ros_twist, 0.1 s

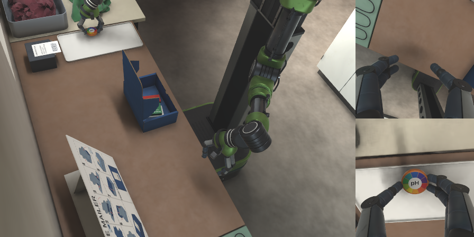R 555 -488 33, -2 0 -100, -100 -2 2, 47, tips 0 -33 145, 12 33 147, -12 31 147. L 397 449 176, 17 6 -98, 35 -94 0, 66, tips 0 42 146, 12 -41 147, -12 -41 147. Base. Camera 885 843 1223, -35 -47 -81, -90 42 14

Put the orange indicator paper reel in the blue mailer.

right_twist: {linear: {x: 0.005, y: -0.001, z: 0.152}, angular: {x: 0.00, y: 0.00, z: 0.00}}
right_gripper: {position: 0.032}
right_thumb: {thumb_x: 0.000, thumb_y: 0.000, thumb_z: 0.000}
right_index: {index_x: 0.000, index_y: -0.013, index_z: -0.004}
right_middle: {middle_x: 0.000, middle_y: -0.014, middle_z: -0.003}
left_twist: {linear: {x: 0.000, y: 0.000, z: 0.000}, angular: {x: 0.00, y: 0.00, z: 0.00}}
left_gripper: {position: 0.066}
left_thumb: {thumb_x: 0.000, thumb_y: 0.000, thumb_z: 0.000}
left_index: {index_x: 0.000, index_y: 0.000, index_z: 0.000}
left_middle: {middle_x: 0.000, middle_y: 0.000, middle_z: 0.000}
cmd_vel: {linear: {x: 0.000, y: 0.000}, angular: {z: 0.00}}
